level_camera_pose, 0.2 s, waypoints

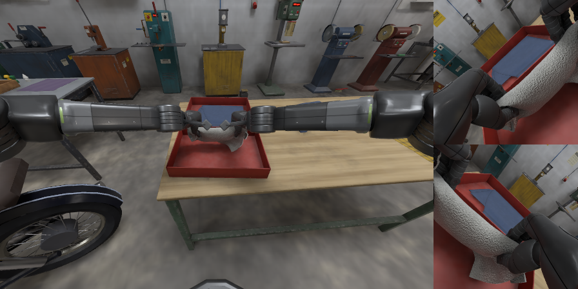R 78 369 491, -6 95 30, -22 -30 93, 6, tips 13 32 125, 22 54 127, 3 53 128, -12 49 122, -28 49 109. L -79 369 492, 7 95 29, -24 30 -92, 4, tips 22 -33 125, 22 -54 127, 2 -50 127, -13 -48 122, -28 -49 109. Base. Camera 1271, 0 67 74, 100 0 0
R519592373494595530478470593006t500500500i500500500m500500500r500500500l500500500 L480592373507595529476530408004t500500500i500500500m500500500r500500500l500500500 B500500500

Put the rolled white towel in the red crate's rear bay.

R519593370494595530479470593000t509548474i496473486m503481489r501494497l500501500 L480593370507595529476530408000t499454475i495530485m503515491
